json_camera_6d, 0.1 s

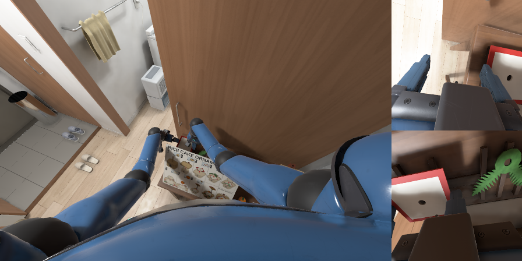R -8 113 987, -6 67 74, 94 29 -19, 0. L -174 58 1024, 24 18 95, 93 24 -28, 93. Base. Camera 956, 0 -52 -85
{"right": {"position": [-0.008, 0.113, 0.987], "rotation": [0.344, -0.686, 0.641, 0.937, 0.294, -0.189], "gripper": 0.000}, "left": {"position": [-0.174, 0.058, 1.024], "rotation": [0.275, -0.955, 0.113, 0.932, 0.236, -0.276], "gripper": 0.093}, "base": [0.000, 0.000, 0.000]}

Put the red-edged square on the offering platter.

{"right": {"position": [-0.010, 0.109, 0.983], "rotation": [0.345, -0.686, 0.640, 0.936, 0.298, -0.185], "gripper": 0.000}, "left": {"position": [-0.174, 0.056, 1.020], "rotation": [0.276, -0.955, 0.113, 0.930, 0.236, -0.280], "gripper": 0.094}, "base": [0.000, 0.000, 0.000]}
